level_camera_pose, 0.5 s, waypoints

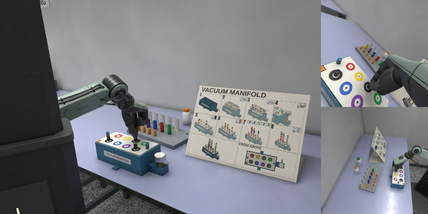R -127 423 1005, 3 100 7, 38 -7 92, 0, tips 19 48 149, 22 62 150, 8 52 84, -13 48 74. Base. Camera 545, -2 31 95, 100 6 0
R468606501503600507538493592000t500500500i500500500m500500500r500500500 B500500500

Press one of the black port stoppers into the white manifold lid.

R468611501503600506538493592000t502512496i502490496m500501495r500502496
